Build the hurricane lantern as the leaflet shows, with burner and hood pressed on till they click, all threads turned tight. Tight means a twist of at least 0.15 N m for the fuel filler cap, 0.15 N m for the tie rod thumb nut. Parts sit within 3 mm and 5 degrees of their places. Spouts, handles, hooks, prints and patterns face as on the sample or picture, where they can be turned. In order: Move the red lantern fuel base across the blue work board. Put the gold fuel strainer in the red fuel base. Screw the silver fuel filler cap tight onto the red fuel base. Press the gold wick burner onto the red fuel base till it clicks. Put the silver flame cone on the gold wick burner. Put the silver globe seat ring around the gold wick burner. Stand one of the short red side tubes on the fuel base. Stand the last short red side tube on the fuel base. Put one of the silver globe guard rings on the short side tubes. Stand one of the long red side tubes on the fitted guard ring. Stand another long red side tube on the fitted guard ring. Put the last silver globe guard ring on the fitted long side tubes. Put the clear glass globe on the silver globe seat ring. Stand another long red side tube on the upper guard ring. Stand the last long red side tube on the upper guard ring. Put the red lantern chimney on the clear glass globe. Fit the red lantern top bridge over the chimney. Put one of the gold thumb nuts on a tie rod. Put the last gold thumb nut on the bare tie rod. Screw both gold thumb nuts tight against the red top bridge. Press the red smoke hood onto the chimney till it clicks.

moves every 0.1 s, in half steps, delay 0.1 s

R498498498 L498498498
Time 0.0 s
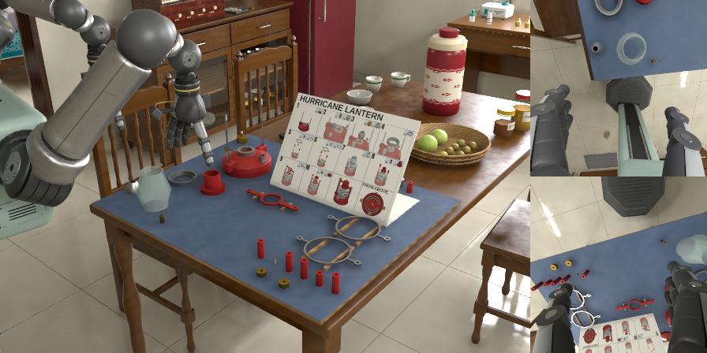C526 R455644582500600501438499579126t500425645i523574647m500574647r477574647e449559506 L393638631501600499562499422126t500576645i523426647m500426647r477426647e321559659

R498496498 L498496498
R498490498e502492504 L498490498e502492500
R498482500e502482504 L498480498e504482500
R498472500e502472504 L498472498e504472502
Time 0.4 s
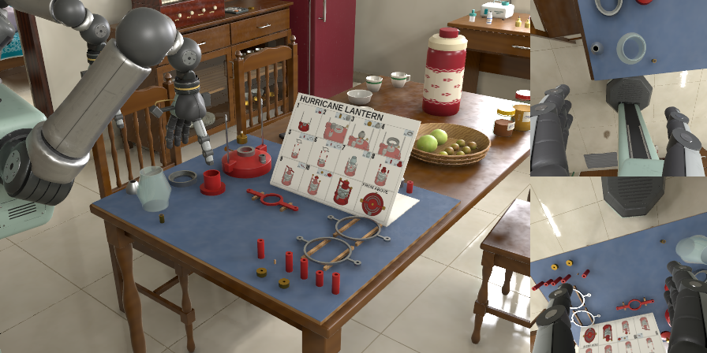C526 R455643582500600501438499579126t500425645i523574647m500574647r477574647e449558506 L393637631501600499562499422126t500576645i523426647m500426647r477426647e321558659

R498464498e502466504 L498466498e504466502
R498458498e500460502 L498458500e502460500
R498452498e498458502 L498450500e502456498
R498446498e496456502 L500446498e502454496
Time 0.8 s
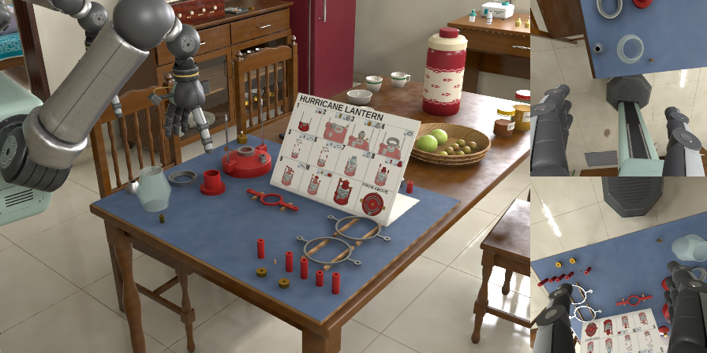C526 R455635582500600501438499579126t500425645i523574647m500574647r477574647e449550506 L393628631501600499562499422126t500576645i523426647m500426647r477426647e321550659

R498450498e498458502 L498452498e502458498
R498458498e500460504 L498458498e502460500
R500460500e502460504 L498458498e504460500
R500462498e502462504 L498462498e504460502
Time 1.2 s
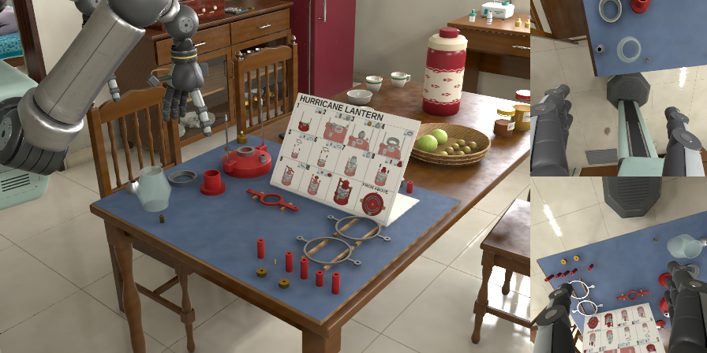C526 R455624582500600501438499579126t500425645i523574647m500574647r477574647e449541506 L393618631501600499562499422126t500576645i523426647m500426647r477426647e321541658

R498460498e502460502 L498462498e504460500
R498456498e500460502 L498458498e502460500
R498458498e500460504 L498458498e502460500
R498462498e502462504 L498460498e504462502
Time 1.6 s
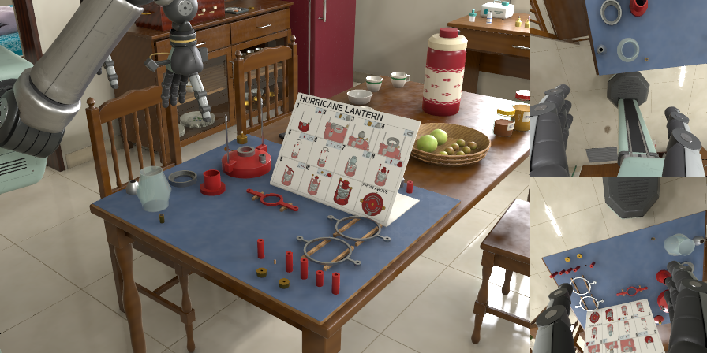C526 R455615582500600501438499579126t500425645i523574647m500574647r477574647e449532506 L393609631501600499562499422126t500576645i523426647m500426647r477426647e321532658

R498458498e502460504 L498458500e504460500
R498454500e500458504 L498456500e502458500
R498458498e502460504 L498458498e504460500
R498458498e502460502 L498458498e504460500
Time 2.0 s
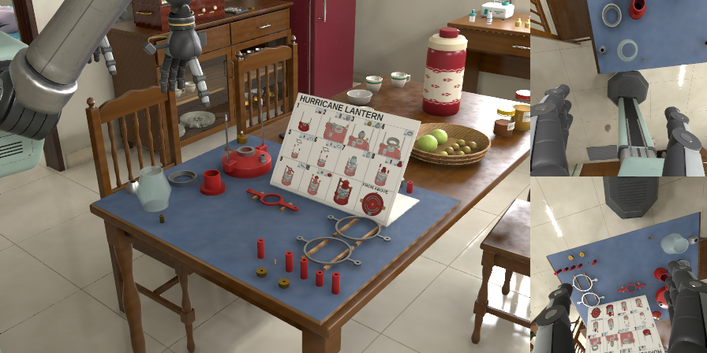C526 R455606582500600501438499579126t500425645i523574647m500574647r477574647e449523506 L393600631501600499562499422126t500576645i523426647m500426647r477426647e321523658

R498460498e502460504 L498460498e504460500
R498458498e500460504 L498458498e504458500
R498458498e500460504 L498458498e504460500
R498460498e500460504 L498458498e504460500
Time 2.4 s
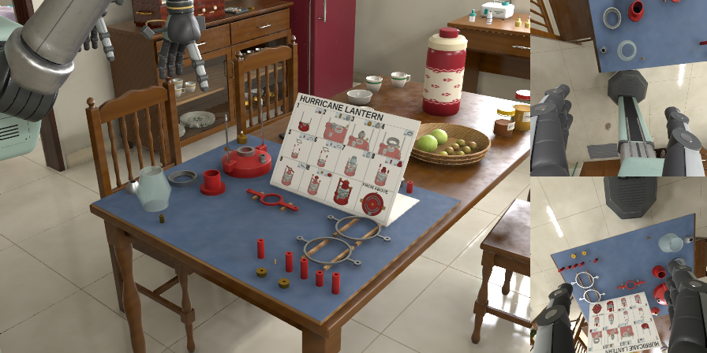C526 R455597582500600501438499579126t500425645i523574647m500574647r477574647e449514506 L393591631501600499562499422126t500576645i523426647m500426647r477426647e321514658

R498458498e500460504 L498458498e502460500
R498458498e502462504 L498460498e504460500
R496458498e502460504 L498458498e504460500
R498460498e502460504 L498460498e504460500
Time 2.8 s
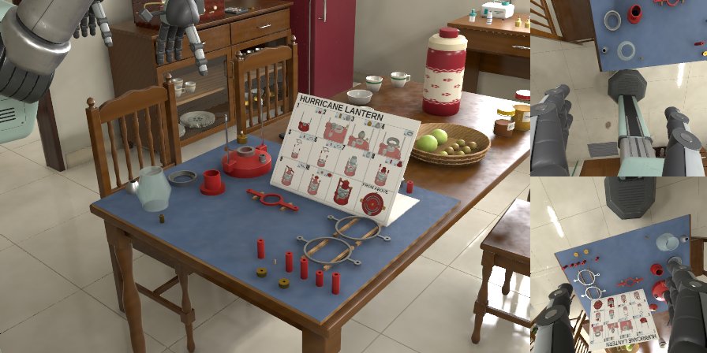C526 R455588582500600501438499579126t500425645i523574647m500574647r477574647e449505506 L393582631501600499562499422126t500576645i523426647m500426647r477426647e321505658

R498458498e500460504 L498458498e502460500
R498460498e502462504 L498460498e504462500
R498466498e504464504 L498466498e504464504
R498476500e506468506 L498476498e506468506
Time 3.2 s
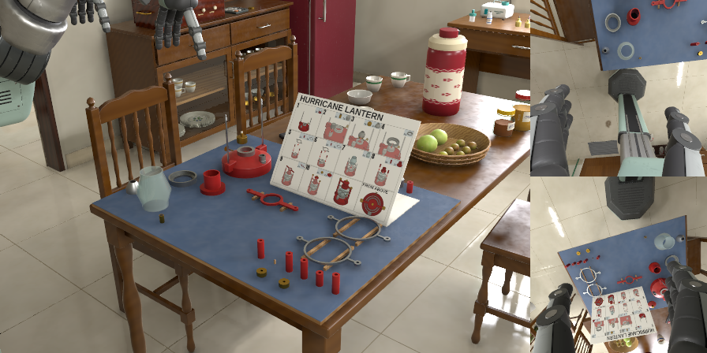C526 R455579582500600501438499579126t500425645i523574647m500574647r477574647e449496506 L393573631501600499562499422126t500576645i523426647m500426647r477426647e321496658

R498486498e504482504 L498486498e504482504
R498494498
hold
hold
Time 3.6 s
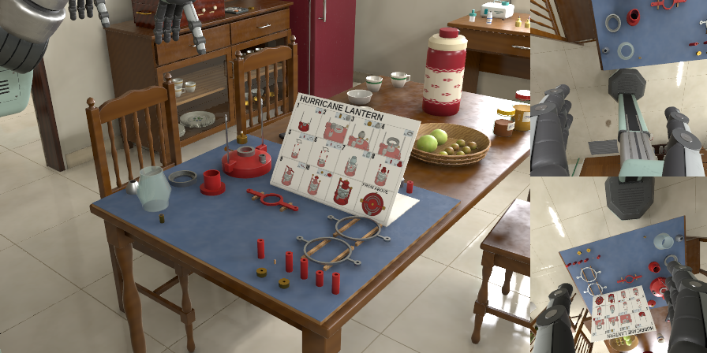C526 R455577582500600501438499579126t500425645i523574647m500574647r477574647e449492506 L393571631500600499562499422126t500576645i523426647m500426647r477426647e321492659

hold
hold
R518510492500488500500 L506514514500484500500
R542524487500476500500 L517536530502468498500
R568538481500464500500 L531556549502452498500
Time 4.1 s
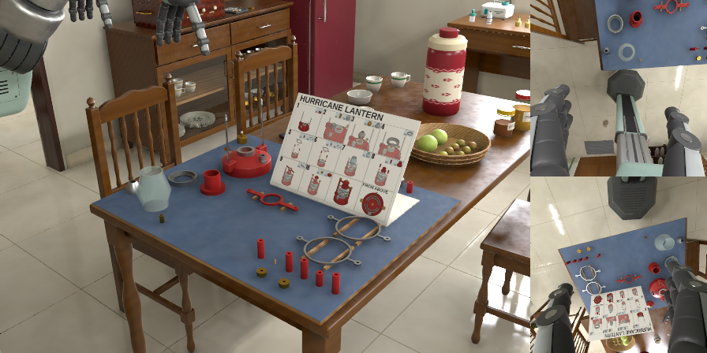C526 R460580581500600501431499573126t500425645i523574647m500574647r477574647e451493506 L394575635501600500571499429126t500576645i523426647m500426647r477426647e323494661

R588546476500454500500e534534497 L539570561502438498500
R597552470498450502500e536538499 L541578567502430500500
R595552470498448500500e534540503 L541578567502430498500
R595552470500446498500e534542505 L539580567504428498500
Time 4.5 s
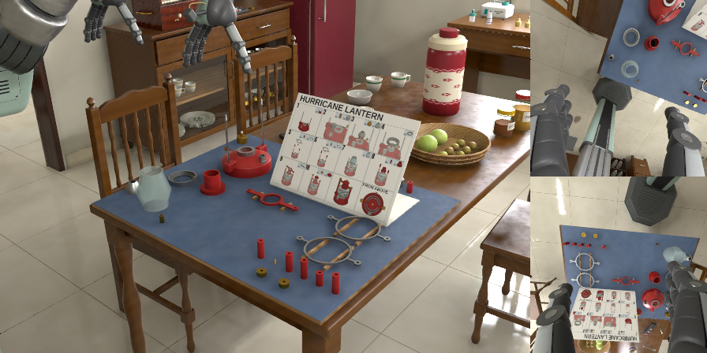C526 R478590576498600500412499548126t500425645i523574647m500574647r477574647e456498505 L403589647501600501594500466126t500576645i523426647m500426647r477426647e330500666

R595552470500446500500e538550509 L537580569504426498500
R595552470498446498500e536552515 L539578569504428500500
R597554470498446498500e534552519 L541580569504428500500
R597554472498446498500e532554523 L543580569504428500500
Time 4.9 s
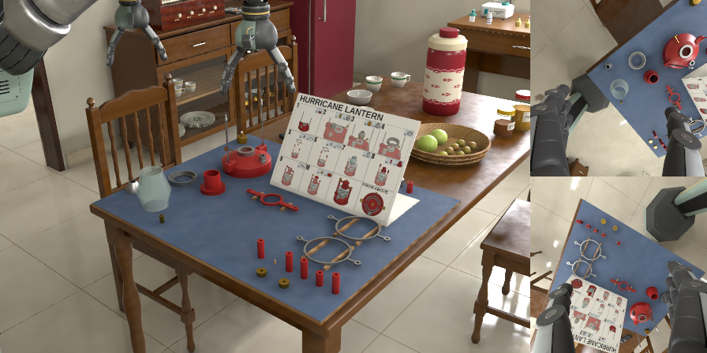C526 R500602569499600498400499509126t500425645i523574647m500574647r477574647e464509506 L412608663499600503598500521126t500576645i523426647m500426647r477426647e341511671

R597554472500446498500e529558527 L541578569504430500500
R595554470500446498500e525556533 L535570561504438500500
R595550472498446498500e521558540 L527558551504448500500
R593548474498446496500e521566548 L519540536502460498500
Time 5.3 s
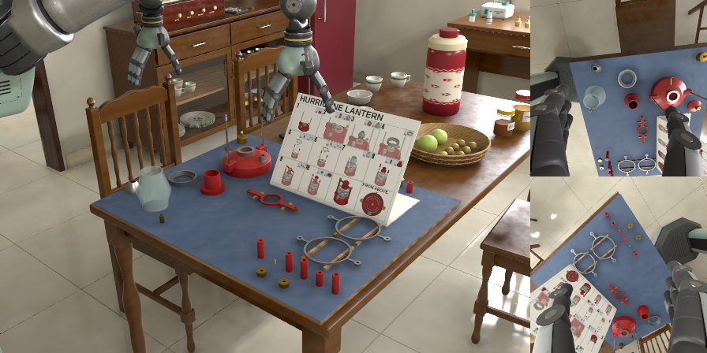C526 R522615563500600498405499469126t500425645i523574647m500574647r477574647e470521511 L422624678496600504575500566126t500576645i523426647m500426647r477426647e353523673

R589550472500448496500e519572554 L512528524502472498500
R579544476500454498500e511574564 L504512510
R566536479500462498500e505576572 L498502502500498500500
R550526487500470496500
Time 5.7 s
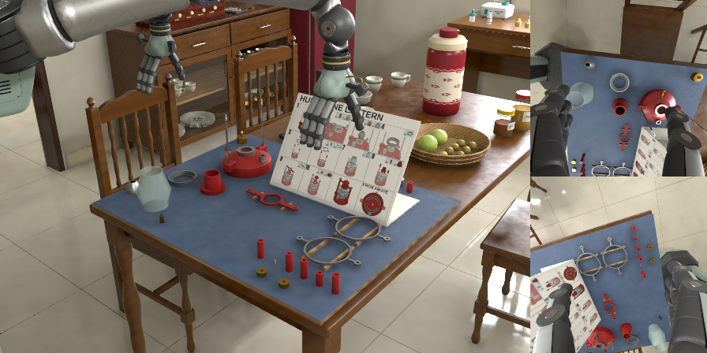C526 R544627556502600497425500434126t500425645i523574647m500574647r477574647e474539525 L424630683496600504563500578126t500576645i523426647m500426647r477426647e358529673

R532516493500478496500
R514506494
hold
hold
